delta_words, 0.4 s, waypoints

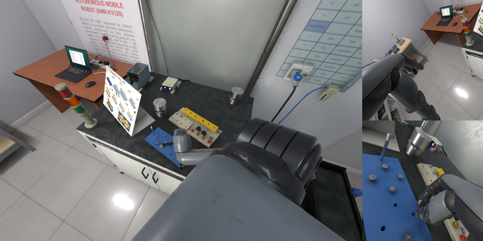R -15 692 403, 0 100 3, -2 -3 100, 5, tips 16 36 123, 24 58 124, 6 57 124, -14 42 57. L -544 122 -104, 0 100 0, 73 0 -68, 96, tips 17 13 122, 29 -106 123, 6 -107 125, -18 -107 121. Base. Head -47 51. Camera 756, 0 78 63, 100 0 0

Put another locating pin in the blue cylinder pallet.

R left 1 down 6 near 2 tipaway 0 close 5t502513496i500495498m500494497r500500500 L away 1 B500500501 E496497
